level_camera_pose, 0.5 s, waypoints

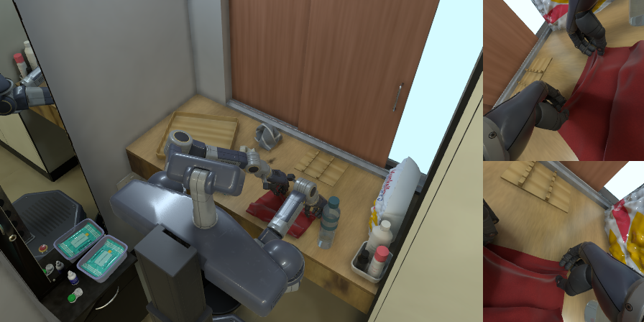R 266 1420 1075, -15 98 -11, 80 19 56, 21, tips 16 33 123, 21 68 125, 4 70 125, -13 68 121, -28 70 110. L 139 1424 1189, 0 100 -1, -97 -1 -26, 0, tips 16 -44 121, 21 -59 124, 4 -60 124, -12 -58 122, -28 -59 109. Base. Camera 2235, -1 72 70, 100 1 0
R566855519485598489580519556021t500500500i500500500m500500500r500500500l500500500 L535856547500600499403499474000t500500500i500500500m500500500r500500500l500500500 B500500500

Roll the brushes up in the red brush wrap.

R565856518495600497582505557045t499485502i499510500m500508500r500508500l500508500 L535856547499600499403499474000t500498500i500503499m500501500r500502500l500501500
